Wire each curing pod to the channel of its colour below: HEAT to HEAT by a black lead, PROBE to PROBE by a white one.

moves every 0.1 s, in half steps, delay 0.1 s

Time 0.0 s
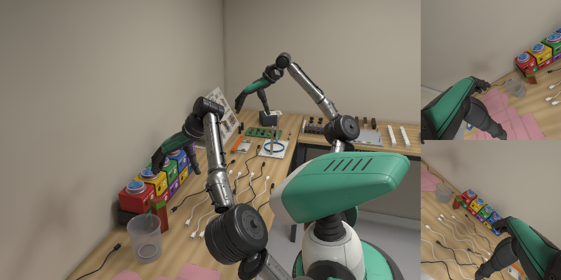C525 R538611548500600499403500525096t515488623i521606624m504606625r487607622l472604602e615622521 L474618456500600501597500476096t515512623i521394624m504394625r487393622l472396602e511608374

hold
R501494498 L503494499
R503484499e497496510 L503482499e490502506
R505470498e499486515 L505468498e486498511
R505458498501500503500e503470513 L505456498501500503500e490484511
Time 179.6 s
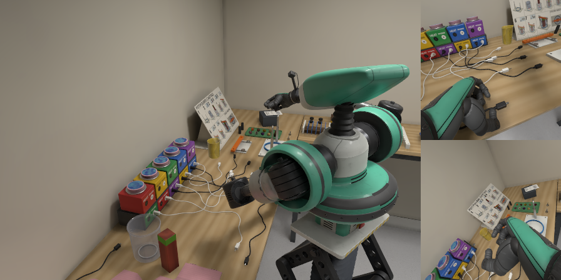C525 R560633616412547494503518598016t517525607i517569608m507544574r490540566l479539560e680627569 L564718578515589543594500467016t517475607i517432608m506456574r490460566l479461559e520665490

hold
hold
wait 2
L504506502t500495500i500505500
L507514504
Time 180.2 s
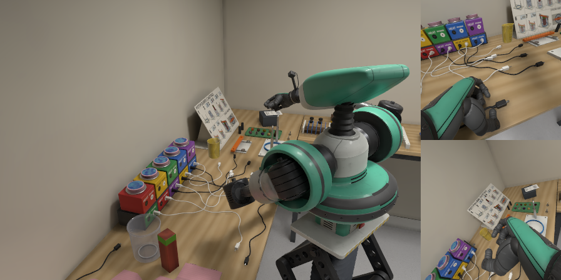C525 R560633616412547494503518598016t517525607i517569608m507544574r490540566l479539560e680627569 L564719578515589543594500467016t517475607i517432608m506456574r490460566l479461559e521665489

L508516502t501496500
L504512500500498500500i500502500
L502508501t500500499i500503499
L500506500t500501500i500501500
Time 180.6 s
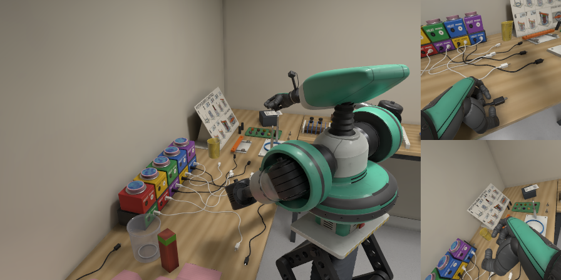C525 R560633616412547494503518598016t517525607i517569608m507544574r490540566l479539560e680627569 L565722578515589543594500467009t518470607i518436608m506456574r490460566l479461559e523666490

Lt500500499i500502499
Lt500494498i501506498m500500498r500500498l500500498
Lt500498500i500502500m500500501r500500501l500501500
Lt500497501i500504501m500500501r500500501l500500501
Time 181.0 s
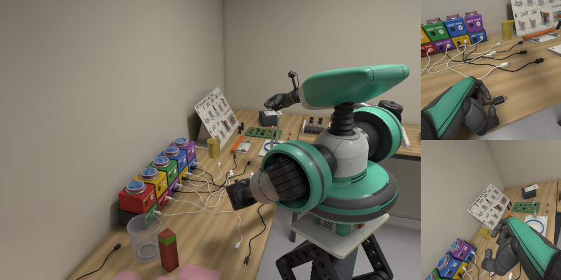C525 R560633616412547494503518598016t517525607i517569608m507544574r490540566l479539560e680627569 L565723578515589543595500468006t518469605i518439607m506456574r490460565l479461559e523667490

Lt500498501i500503501
hold
Lt500497500i501505500
Lt500497500
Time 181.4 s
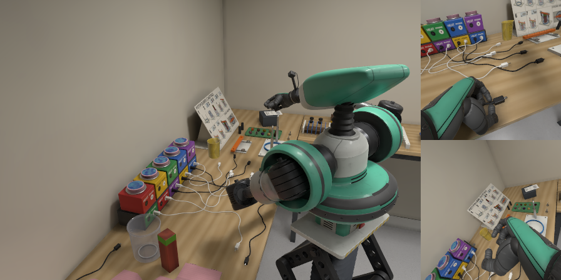C525 R560633616412547494503518598016t517525607i517569608m507544574r490540566l479539560e680627569 L565723578514589543595500468000t518465606i519443607m507457574r490460566l478461560e523667490

Lt500497500i501504500
Lt500499499i500502499
Lt500493496i501507496m500500497r500500497l501500498
Lt501488493i502512492l501500497
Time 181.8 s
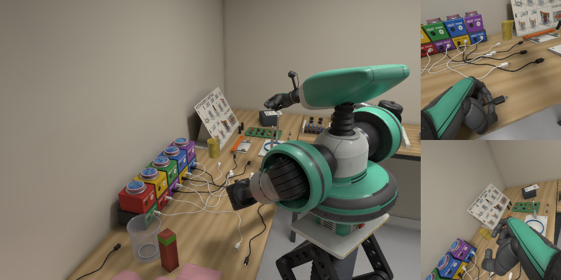C525 R560633616412547494503518598016t517525607i517569608m507544574r490540566l479539560e680627569 L565723578515589543595500468000t518464606i519446608m507456574r490460566l478461560e523667490

Lt501491495i502509495m500500497r500500497
Lt500495498i501505498m500500497r500500497l501500497
Lm500500497r500500497
Lm500500497r500500497l500500498
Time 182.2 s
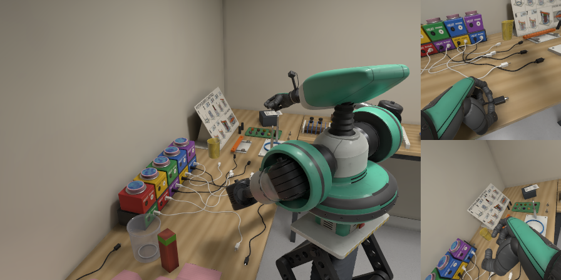C525 R560633616412547494503518598016t517525607i517569608m507544574r490540566l479539560e680627569 L565723578514589543595500468000t518463606i522447607m507456571r490460563l479461557e523667490

Lt501494498i500506497m500500497r500500497l500500498
L500498500
L500480500t501493497m500500497r500499497l500499498
L498456499500498500500t501494497m500500497l500499498
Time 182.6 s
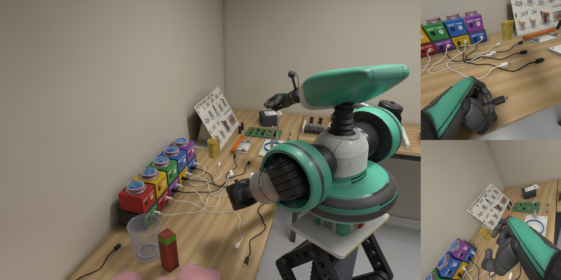C525 R560633616412547494503518598016t517525607i517569608m507544574r490540566l479539560e680627569 L565723578515589543595500467000t518463606i520447608m507456567r490460559l479461554e523667490

L491430495501488498500m500500497e487484507
L481416488502476496500m500499498r499499499l500499499e487482509
L461418476503470495500t501493497i501507496l500499499e477486497
L440432463503468495500t501492496i501508495r500499499e464492482
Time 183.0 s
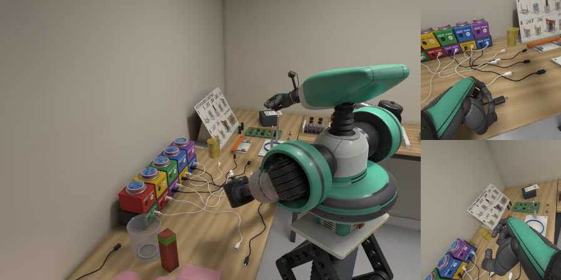C525 R560633616412547494503518598016t517525607i517569608m507544574r490540566l479539560e680627569 L563710577512589545597499476000t518463606i520447608m507456563r490459557l479459552e521664491

L422458451503468495500t501490495i501509494r500499499l500499499e455500466
L411480446503468495500t501489494i501511493e451506455
L407494444501468494500t502488493r500499499e450508448
L407498444501468494500t501487493i501513492e454508445
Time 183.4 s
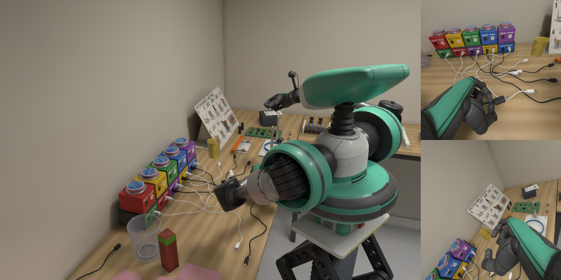C525 R560633616412547494503518598016t517525607i517569608m507544574r490540566l479539560e680627569 L547700567505587549600495499000t518463606i521447608m507455563r490458556l478458551e511664484

L410502443502468496500e458506442
L410500443502468496500e460502442
L409500445502468496500t502486492e464500439
L409502445503468495500t502488493i502511493e466498440
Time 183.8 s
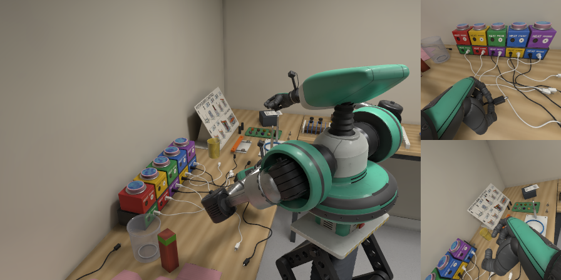C525 R560633616412547494503518598016t517525607i517569608m507544574r490540566l479539560e680627569 L528699555497586550597491522000t517463606i520448608m507455563r490457556l478458551e502665471

L409502445503468495500t501492496i501507496m500499499e468494439
L409500445500468496500t501493497i501506497e472492441
L411498446500468496500e475490440
L411500446503468495500e476488441
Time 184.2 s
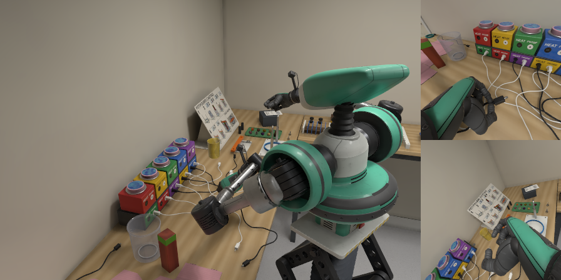C525 R560633616412547494502518598016t517525607i517569608m507544574r490540566l479539560e680627569 L508700543488586550589487544000t517463607i519448608m507455562r490457556l478458551e495664457

L411500446503468495500i501507496e478484442
L409500445502468496500e482482444
L409500445500468496500e483480446
L409500445501470494500e485480450
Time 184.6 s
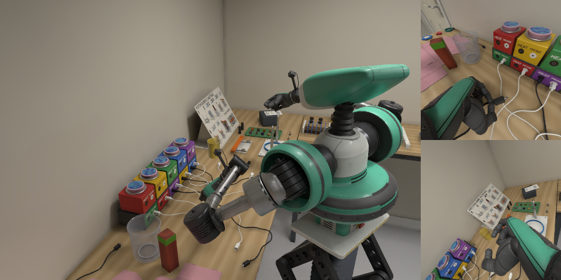C525 R560633616412547494503518598016t517525607i517569608m507544574r490540566l479539560e680627569 L488700530480585548575482563000t517463607i519448608m507454562r490457556l478458551e490660444

L411502446503470495500e488480453
L410504447502468496500e490478459
L410512452502468496500
L409524458503468495500
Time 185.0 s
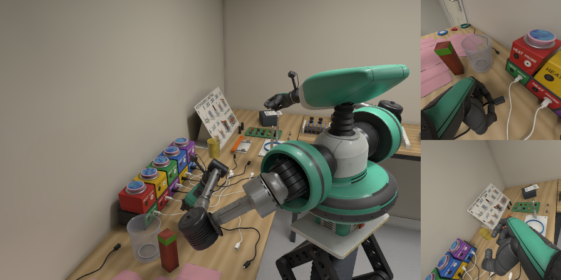C525 R560633616412547494503518598016t517525607i517569608m507544574r490540566l479539560e680627569 L469700518473585544558478578000t517463607i519448608m507454562r490457556l478458551e488656434

L416540471503470495500
L428554483502472496500t502491495i502508495
L447556498501478498500t502490494i502509494
L463550506501486498500t502488494i501510493
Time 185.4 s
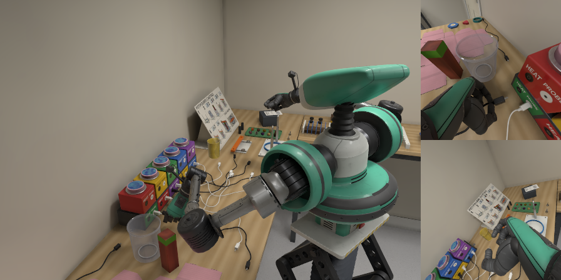C525 R560633616412547494503518598016t517525607i517569608m507544574r490540566l479539560e680627569 L450708511467586539538475589000t517463607i520448609m507454562r490457556l478458551e488656433

L478538507t502487493i500511493
L488524505t502486492i502512492
L495510502t502488493i502511493
L499502502t502492496i502508496
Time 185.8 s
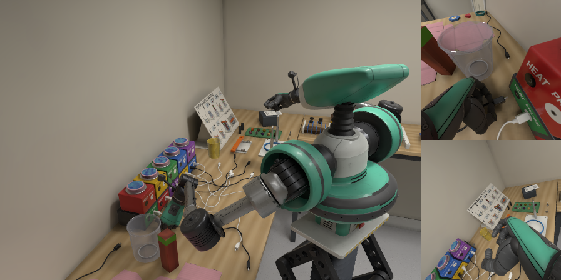C525 R560633616412547494503518598016t517525607i517569608m507544574r490540566l479539560e680627569 L444717512465586537532474591000t517462607i519448608m507454562r490457556l478458551e490659437

Lt501493496i501506496
hold
hold
Li501507496
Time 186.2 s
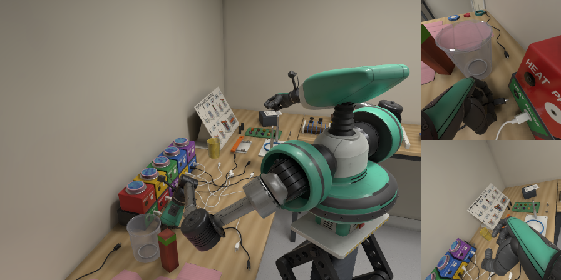C525 R560633616412547494503518598016t517525607i517569608m507544574r490540566l479539560e680627569 L444717512465586537532474591000t516462606i519448608m507454562r490457556l478458551e490659437

hold
L498500499499496497500
L491500500497492492500
L488500501498490490500
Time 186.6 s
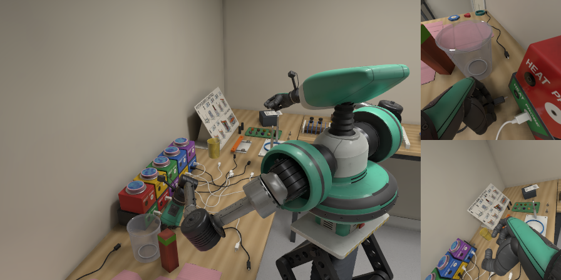C525 R560633616412547494503518598016t517525607i517569608m507544574r490540566l479539560e680627569 L444717512465586537531474591000t516463606i519448608m507454562r490457556l478458551e490659437

L488502501497490489500
L488502501497490489500e495494522
L488500501497490489500
L490500502497492492500
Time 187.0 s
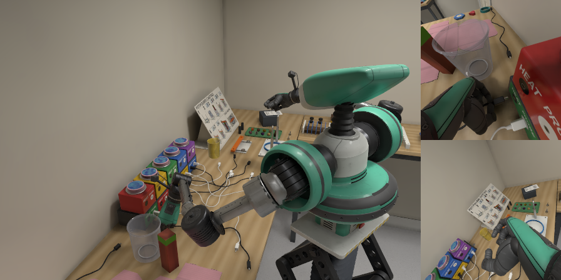C525 R560633616412547494503518598016t517525607i517569608m507544574r490540566l479539560e680627569 L442718512470590532522474594000t516463606i519448608m507454562r490457556l478458551e489659442

L496500500500496496500
hold
hold
L500498500
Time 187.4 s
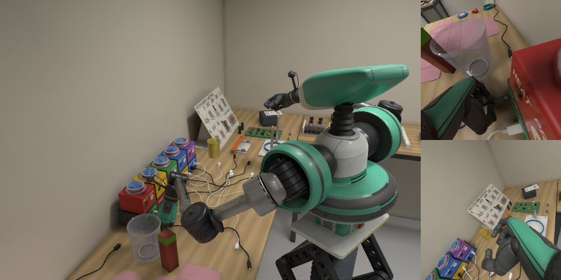C525 R560633616412547494503518598016t517525607i517569608m507544574r490540566l479539560e680627569 L441718512472591531517473595000t516463606i519448608m507454562r490457556l478458551e489659444

hold
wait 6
L501496503
L499494506
L501494507
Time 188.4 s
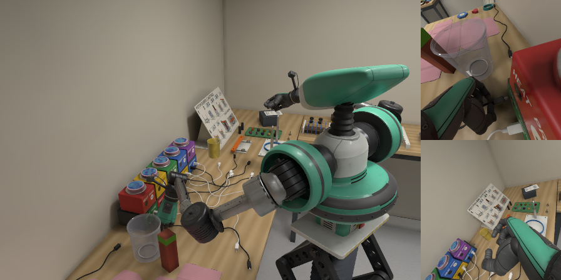C525 R560633616412547494503518598016t517525607i517569608m507544574r490540566l479539560e680627569 L441718512472591531517473595000t516463606i519448608m507454562r490457556l478458551e489659444

L503494508
L503492508
L502494505
L500496504
